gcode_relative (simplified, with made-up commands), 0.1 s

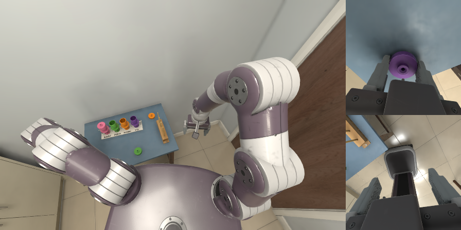R 341 -78 291, 0 0 -100, 0 -100 0, 94. L 193 495 20, -1 0 -100, -28 -96 0, 52. Base. Camera 12 9 918, 56 5 -83, 9 -100 0

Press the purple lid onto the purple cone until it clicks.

T2 G91 G1 X11.3 Y-5.9 Z13.3 A0.0 B0.0 C0.0 S39.6
